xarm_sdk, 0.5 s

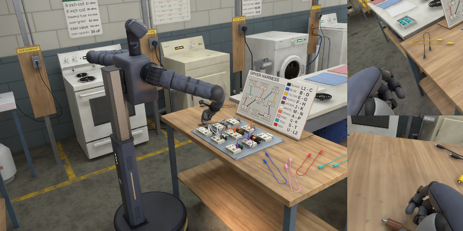R 443 -75 6, -37 18 -91, 44 90 0, 14, tips 17 26 107, 17 67 108, 6 43 74, -10 40 66, -21 39 60. L 320 432 271, -6 -33 -94, -99 17 0, 13, tips 17 -27 106, 18 -67 108, 6 -44 74, -10 -40 66, -21 -39 60. Base. Camera -594 -1679 865, 42 82 -38, 87 -49 -8
right.set_servo_cartesian([442.9, -75.0, 5.9, 180.0, -24.1, 153.7])
right.set_gripper_position(120)
right.move_thumb(16.9, 26.5, 106.8)
right.move_index(17.2, 66.7, 108.0)
right.move_middle(6.5, 43.4, 74.0)
right.move_ring(-9.8, 40.4, 66.0)
right.move_little(-21.4, 39.2, 59.6)
left.set_servo_cartesian([319.7, 431.8, 271.2, 179.9, -19.8, -99.7])
left.set_gripper_position(119)
left.move_thumb(17.2, -26.8, 106.4)
left.move_index(17.6, -66.8, 108.0)
left.move_middle(6.3, -43.6, 74.5)
left.move_ring(-10.1, -39.7, 65.8)
left.move_little(-21.5, -39.1, 59.7)
base.move(0.0, 0.0, 0.0)

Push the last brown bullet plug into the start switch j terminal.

right.set_servo_cartesian([433.2, -69.5, -11.7, 179.8, -25.9, 153.8])
right.set_gripper_position(125)
right.move_thumb(16.7, 26.1, 106.5)
right.move_index(17.2, 66.6, 108.1)
right.move_middle(6.5, 43.4, 74.1)
right.move_ring(-9.9, 40.5, 65.6)
right.move_little(-21.2, 39.1, 59.4)
left.set_servo_cartesian([319.6, 431.9, 271.2, 179.9, -19.8, -99.7])
left.move_thumb(17.2, -26.6, 106.2)
left.move_index(17.6, -67.0, 108.0)
left.move_middle(6.3, -43.7, 74.2)
left.move_ring(-10.2, -39.8, 64.9)
left.move_little(-20.7, -39.1, 59.3)
